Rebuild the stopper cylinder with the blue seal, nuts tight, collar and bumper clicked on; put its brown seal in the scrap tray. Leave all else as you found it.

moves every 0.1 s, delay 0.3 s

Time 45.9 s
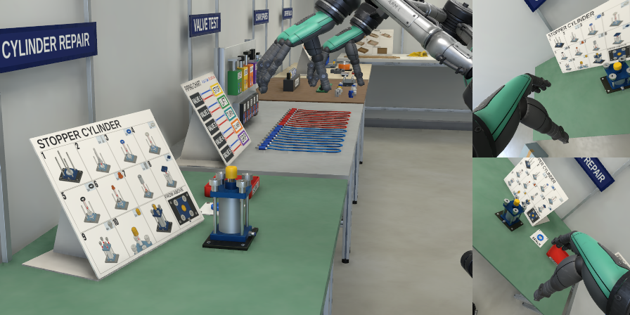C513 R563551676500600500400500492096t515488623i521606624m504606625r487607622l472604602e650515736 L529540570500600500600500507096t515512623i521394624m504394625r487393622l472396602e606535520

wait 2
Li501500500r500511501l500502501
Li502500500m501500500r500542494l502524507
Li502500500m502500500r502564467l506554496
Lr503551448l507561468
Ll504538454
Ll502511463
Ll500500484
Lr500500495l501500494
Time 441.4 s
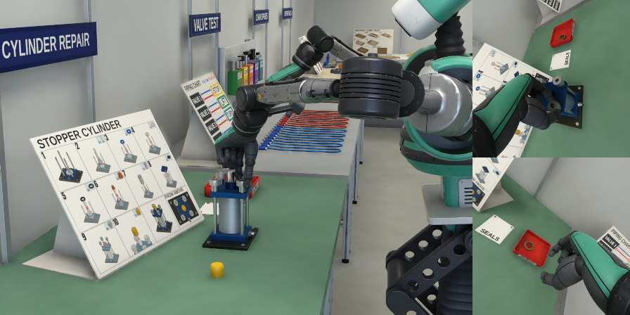C513 R530575716500600500402500520022t515522624i515573626m507544574r490540566l479539559e620563752 L505597615500600499531499405009t517470624i516436625m507456564r490458556l478459551e553536521

L498499500500559499500
L498499501500561500500e473505549
L499499501500561500500e476501553
L499499502499561500500
L499499502499551499500e487499545
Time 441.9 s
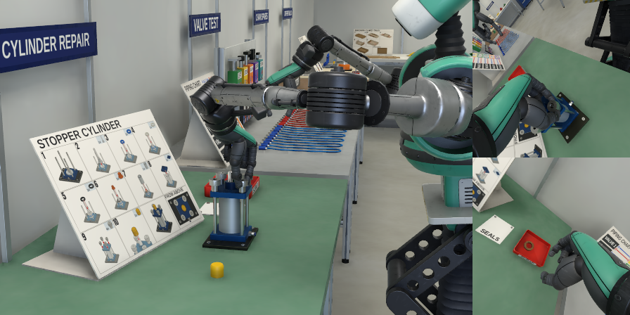C513 R530575716500600500402500520022t515522624i515573626m507544574r490540566l479539559e620563752 L505597615500600500440499420009t516470624i516436626m507455563r490458556l478458551e541542535

L500499502499528499500
L500499502
hold
L500499502500501500500
hold
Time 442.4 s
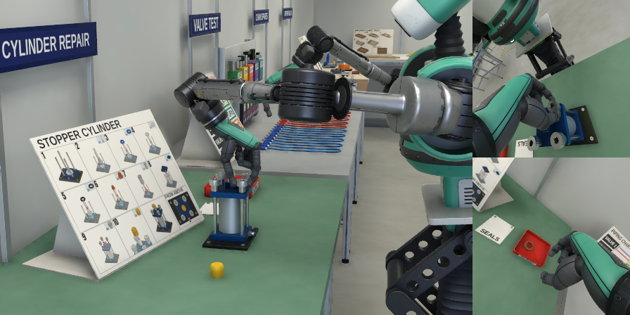C513 R530576716500600500402500520022t515522624i515573626m507544574r490540566l479539559e620563752 L505597615500600500400500496009t516470624i516437626m507455563r490458556l478458551e533543556

L500499503500500500500
L500499502500497500500t499491498i502511497r500499500
L500498502500492500500t500498500i500502500r500499500
L500497502500480500500t500501500i500499500r500501500
L500496501500461500500t500501500i499499500r500501500e509499469
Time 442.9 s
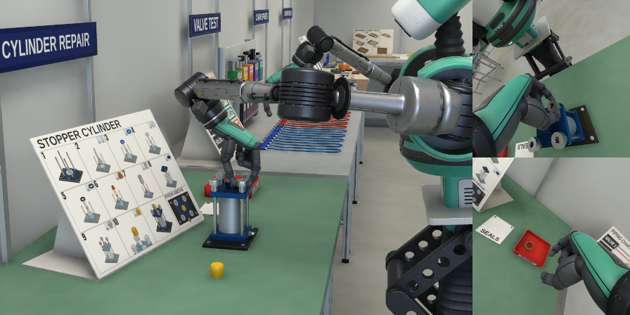C513 R530575716500600500402500520022t515522624i515573626m507544574r490540566l479539559e620563752 L505597615500600500400500500009t516470624i516437626m507455563r490458556l478458551e533543557

L500495500500446500500t500502499i500499499e515495456
L500495498501440500500t500502500i500498500e521495449
L500497498501439500500t500503500i500497500e527496447
L500498498501439500500t500501500i500498500
L500499499501441500500
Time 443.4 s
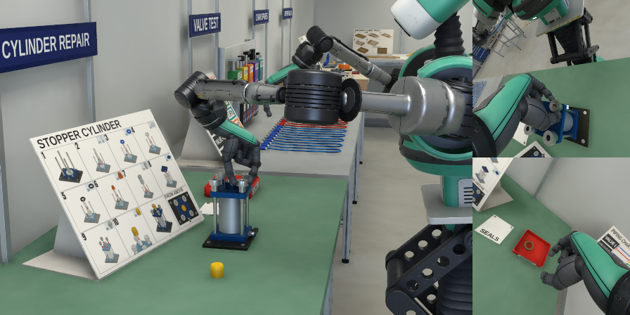C513 R530576717500600500402500520022t515522624i515573626m507544574r490540566l479539559e620563752 L505596615500600499414499449013t516473624i516434626m507455563r490458556l478458551e536542545

L500499500501447500500i500499500m500500502r500500501l500501501e526489471
L500499500501452501500m500501504r500500503e522483480
L500499500501456501500t499500500m500501505r500501504l500501501
L501500499501458500500i499500500m499501507l501502505
L501500500500459500500t499501501m499500506r500501505l501501504e505493497
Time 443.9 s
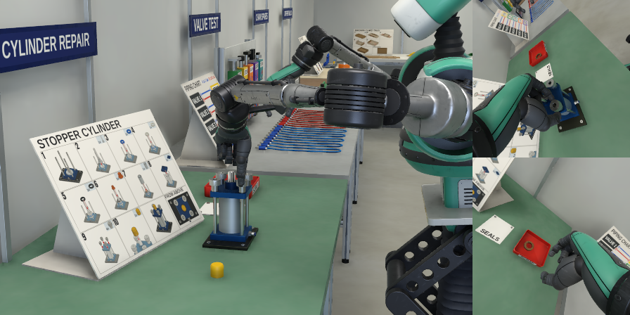C513 R530575716500600500402500520022t515522624i515573626m507544574r490540566l479539559e620563752 L505595615501600499503499400016t516474624i516432626m507455563r490458556l478458551e550539523

L500500500500458501500m500500502e497504502
L500500500500455501500m500500502r500500504l500500502e490506508
L499499500500451500500m500500502r500500502
L500500500500445500500r500500502l500500502
L500500501499441500500m500500502e471485546
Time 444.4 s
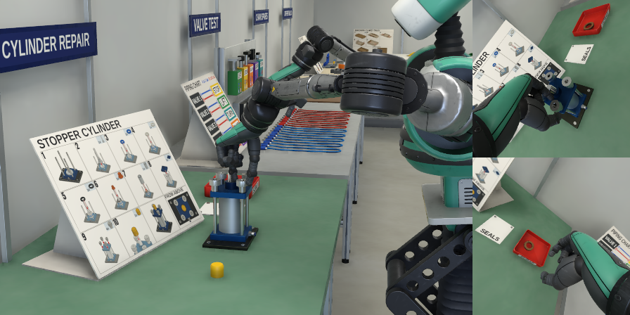C513 R530575716500600500402500520022t515522624i515573626m507544574r490540566l479539559e620563752 L505595615501600500567499426016t515475624i515431626m506457571r490460562l478460556e555534520

L500500502499439501500r500500501l500500502e471483555
L500500501498439500500
L501502501498439499500l501500501e479493556
L503503501499440499500l501501501e488484557
L503504500498440499500e497475557
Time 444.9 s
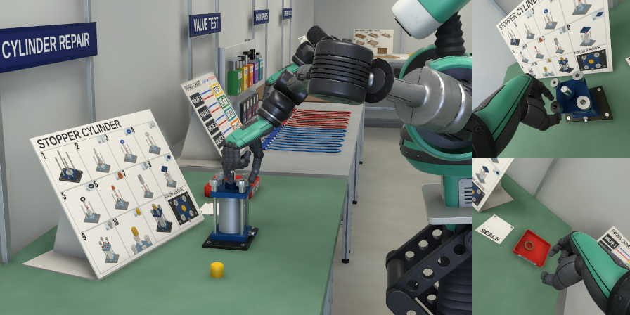C513 R530576716500600500402500520022t515522624i515573626m507544574r490540566l479539559e620563752 L505595615500600502597499526016t515475625i515431626m506457574r490460565l478460558e543530538

L502503500499445500500e499484546
L501501501499466500500
L500500500499488499500
hold
L501500500
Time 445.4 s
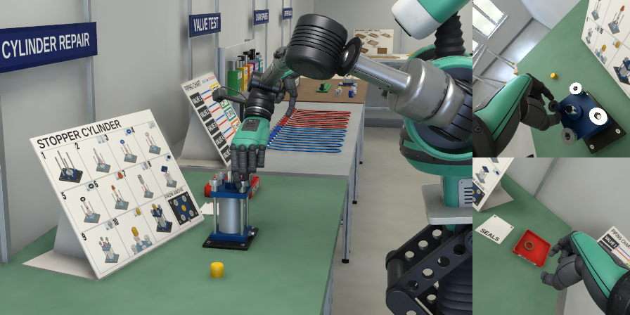C513 R530576716500600500402500520022t515522624i515573626m507544574r490540566l479539559e620563752 L505597615499600501531500595016t515475625i515431626m506457574r490460566l479461560e537522564

Lt500495500i500505500
L501500501500501500500t500494500i500506500
L500500500500503500500t500494500i500507500
L500499499500508500500t500499499i500503499
L500499499500516500500t500493497i501509497m500500499r500500499l500500499
